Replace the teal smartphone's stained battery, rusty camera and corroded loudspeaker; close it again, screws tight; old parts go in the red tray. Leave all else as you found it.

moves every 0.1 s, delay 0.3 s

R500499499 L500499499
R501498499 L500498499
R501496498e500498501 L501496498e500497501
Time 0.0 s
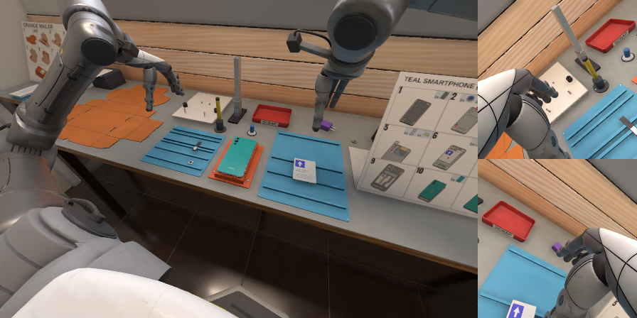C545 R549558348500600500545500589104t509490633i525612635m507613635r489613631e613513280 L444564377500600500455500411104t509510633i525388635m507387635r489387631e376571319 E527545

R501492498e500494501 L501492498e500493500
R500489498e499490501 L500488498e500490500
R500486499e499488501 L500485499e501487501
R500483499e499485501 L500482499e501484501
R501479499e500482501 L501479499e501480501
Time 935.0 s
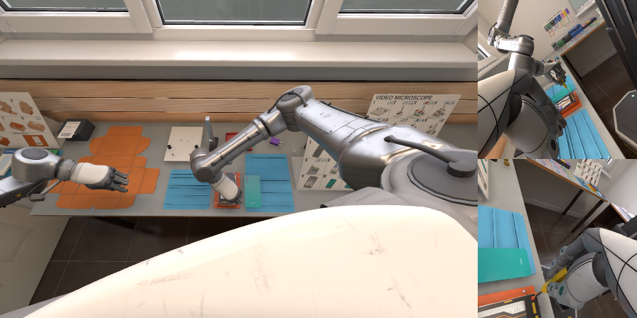C560 R495682307505600499577496436004t517542633i526562635m507563635r489536573e543593343 L399651303530595500405530500000t523452587i519450634m506453580r489456571e350568233 E482560

hold
R502500500
R502501500
R502502499
R501501499
R501501499
R501501499500506501500
R501501499500517501500
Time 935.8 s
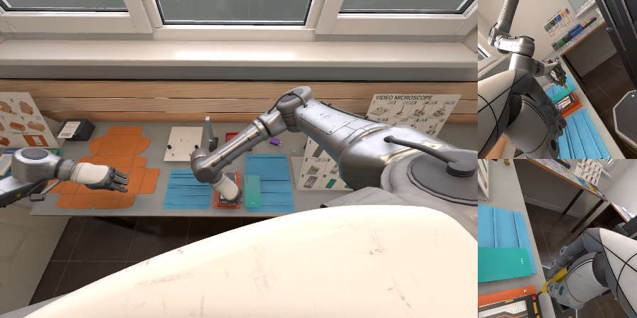C560 R495682307505600499577496436004t517542633i526562635m507563634r489536573e543593342 L399651303530595500405530500000t523452587i519450634m506453580r489456571e350568233 E482560

R502501500500531500500
R502501500500544500500
R502501500500552501500
R503501500501555501500
R503501500501556501500
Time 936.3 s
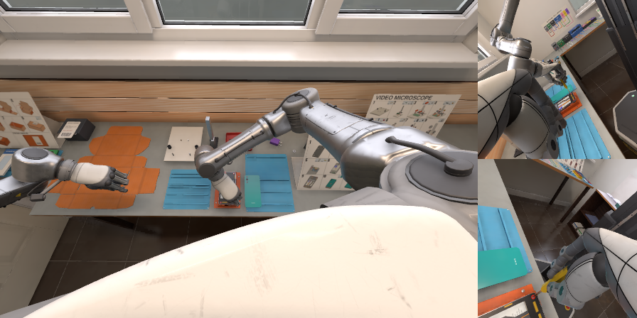C560 R495682307504600498560496420004t517542633i526562635m507562634r489536573e550595342 L399651303530595500405530500000t523452587i519450634m506453580r489456571e350568233 E482560

R502501499501556501500
R502501499501550501500
R502500499501540501500
R502500499501526502500
R501500499500512502500
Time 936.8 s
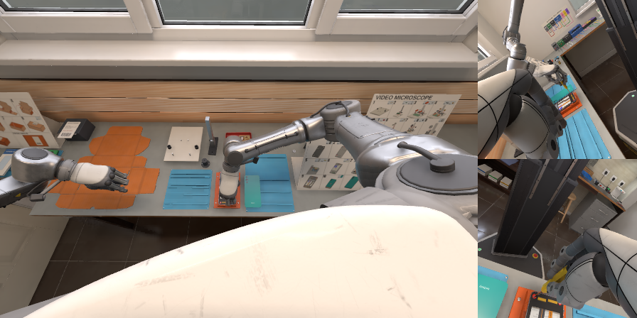C560 R494682307501600497459498409004t517542633i526562635m507563634r489536573e584601333 L398650303530595500405530500000t523452587i519450634m506453580r489456571e349568233 E482560

hold
hold
hold
R501497499
R501494499
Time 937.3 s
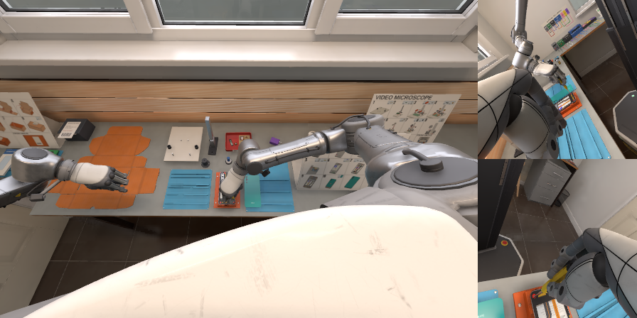C560 R494683307499600497433498426004t517542633i526562635m507563635r489536573e591603328 L398651303530595500405530500000t523452587i519450634m506453580r489456571e349568233 E482560

R501492499
R501492499
hold
hold
R502499499
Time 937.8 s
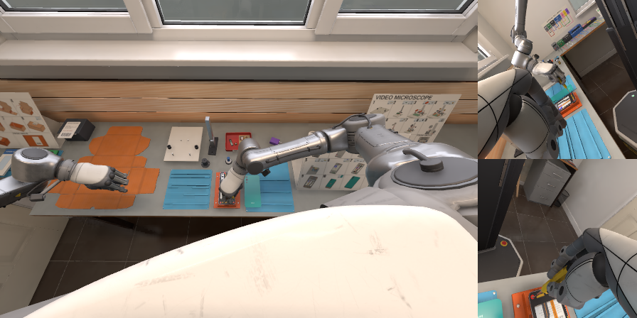C560 R494680307499600498433498426004t517542633i526562635m507563635r489536573e592602329 L398651303530595500405530500000t523452587i519450634m506453580r489456571e349568233 E482560

hold
R501499499500499500500
R501499499500493500500
R501499499500486500500
R501499500500473499500
R500500499499462499500
